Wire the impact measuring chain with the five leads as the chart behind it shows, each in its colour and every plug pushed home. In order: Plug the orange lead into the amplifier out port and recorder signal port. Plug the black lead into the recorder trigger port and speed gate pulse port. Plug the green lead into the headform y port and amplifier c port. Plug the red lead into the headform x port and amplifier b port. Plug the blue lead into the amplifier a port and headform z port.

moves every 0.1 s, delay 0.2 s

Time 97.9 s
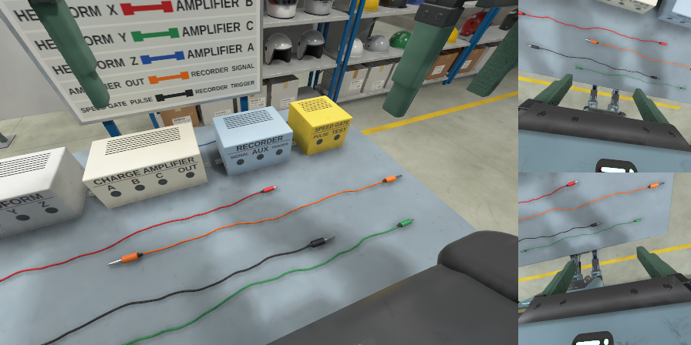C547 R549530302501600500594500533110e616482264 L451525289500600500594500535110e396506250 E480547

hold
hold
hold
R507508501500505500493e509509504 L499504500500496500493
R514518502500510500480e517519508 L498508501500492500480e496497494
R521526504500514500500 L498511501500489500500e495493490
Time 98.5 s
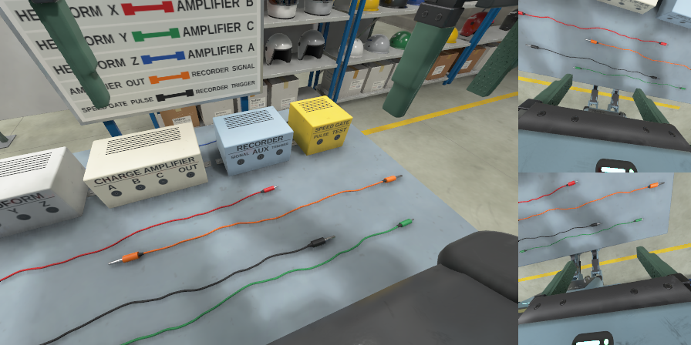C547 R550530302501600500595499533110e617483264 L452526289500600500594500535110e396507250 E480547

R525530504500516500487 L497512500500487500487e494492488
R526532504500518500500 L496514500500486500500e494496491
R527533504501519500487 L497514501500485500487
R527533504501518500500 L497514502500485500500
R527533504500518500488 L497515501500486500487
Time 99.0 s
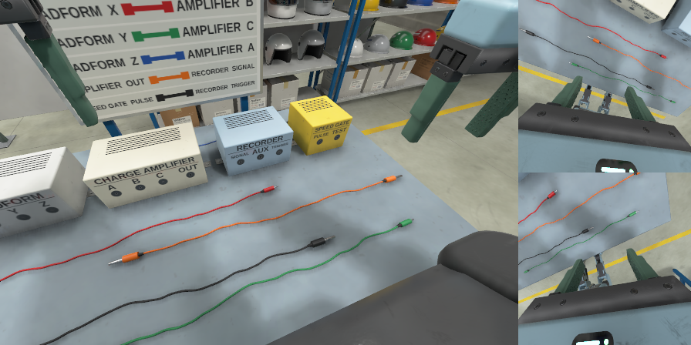C547 R560544303500600499600500508077e627494265 L450531290500600500585500553078e393504246 E480547

R527533504500519500500 L497515500500486500500
R527533504500519500487 L496514501500485500487
R526532506500518499500 L496514501500485500500
R523532508500518499491e511522491 L497514501500485500492
R520530511500517499500e506505488 L496515501500485500500
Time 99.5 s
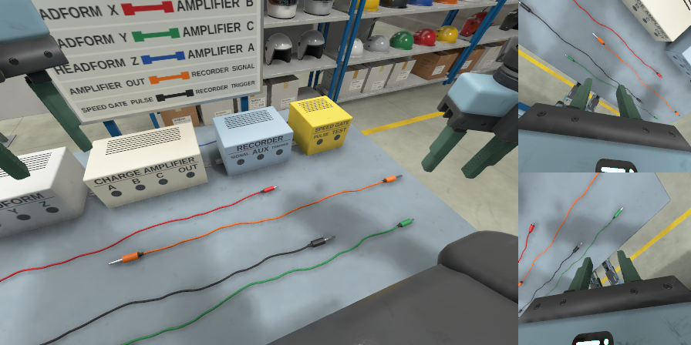C547 R576564305499600500595501470040e641518263 L448540290500600500564500576039e390507244 E480547

R519527515501517499500e502499492 L495516501500485500500
R515524518501516500500 L495517500500484500500
R511522521500515500500 L496518501500482500500
R509521524500515500500 L496519501500482500500
R508520526500515500500 L496519501500482500500e495503496
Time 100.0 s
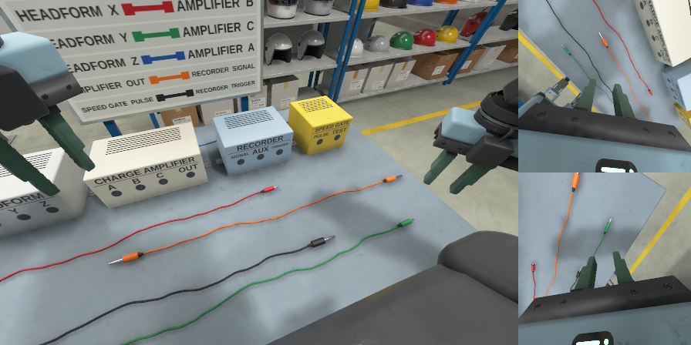C547 R586579313500600500581500442031e642521261 L446549291500600500539500592031e388509243 E480547

R506520527500515500500 L495519501500482500500e496503497
R506520528501515500500 L495518501500482500500e496503497
R506519529501515500500 L496519502500482500500
R506518528500515500500 L495520501501482500500
R506518524500513500500 L494524501500484500500
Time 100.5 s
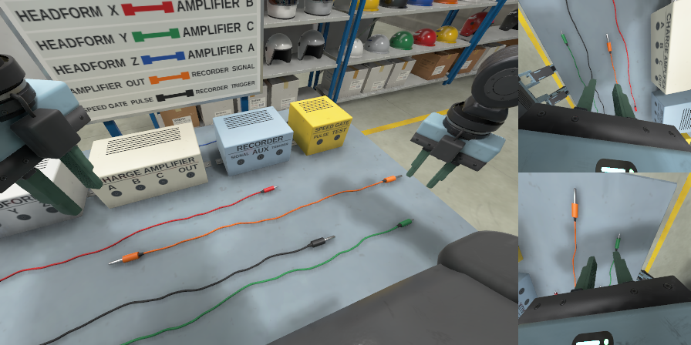C547 R590590327500600500562500421031e642537271 L443559291500600500506500600031e385512242 E480547

R505515520500510500500 L493529502500488499500
R503511517501508499500 L491536502500491500500
R502510515501507499500 L490541502500493500500
R502510514500506500500 L490543502500494500500e493519500
R503509513500505500500 L490543502500495500500e494518500
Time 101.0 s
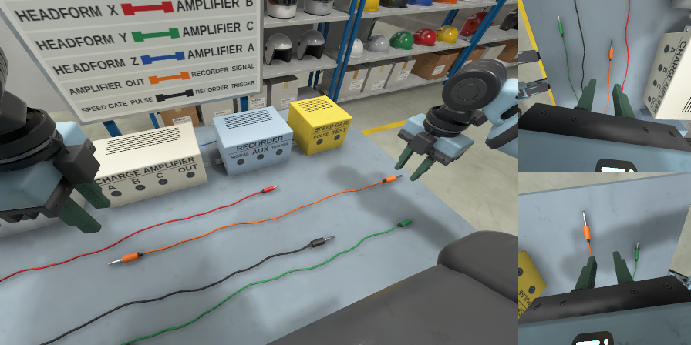C547 R592598339500600500545500410031e637558278 L440575292500600500482500598031e382520242 E480547

R503509513500506500500 L490542503501495500500e494520500
R503509513500506500500 L490542503501494500500e495518500
R502509511500505500500 L491537502500495500500
R502507509500504500500 L493529502500496500500
R501503505 L496517501
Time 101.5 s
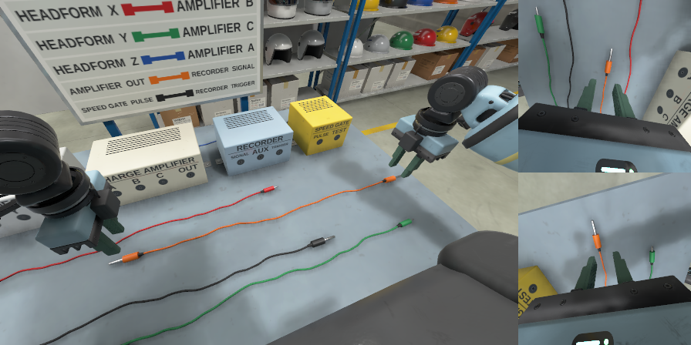C547 R594603346500600499535500406031e633565282 L434598294500600500471500596031e379529242 E480547

R500501502
hold
hold
hold
E502500
E519497
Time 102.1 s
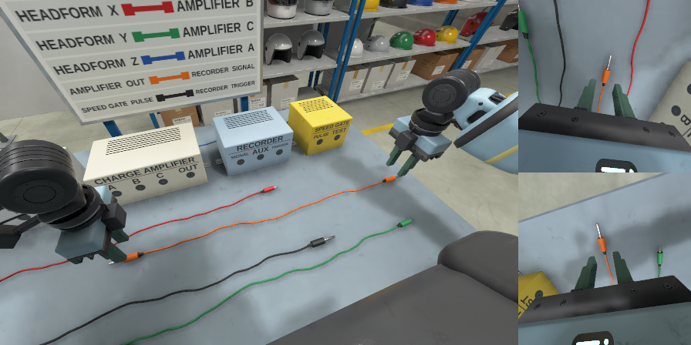C547 R594605348500600499532500405031e632566283 L433604294500600500469500595031e379532242 E480547

E545492
E570488
E576487
E558490
hold
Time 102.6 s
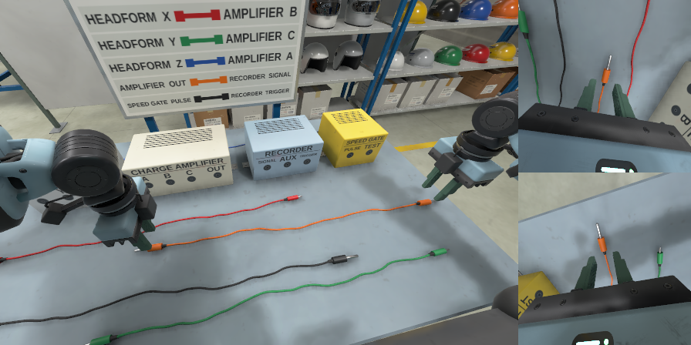C544 R619605322500600500509500400031e641567250 L450605308500600500492500600031e385533270 E493545

hold
hold
hold
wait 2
R503510501501500499500 L500510501500499500500
R506520502 L500519501500498500500
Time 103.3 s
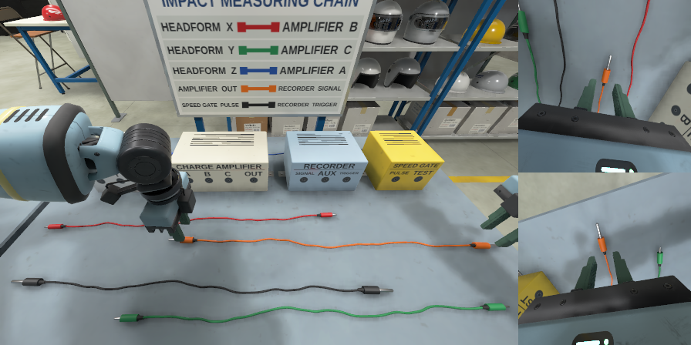C543 R629606308500600500498500400031e643567234 L459606313500600500503500600031e390533283 E500544

R505526502 L500525501
R503526501 L500524501500499499500
R501521500 L500521501
R500514500 L500515500
R500508500 L500508500
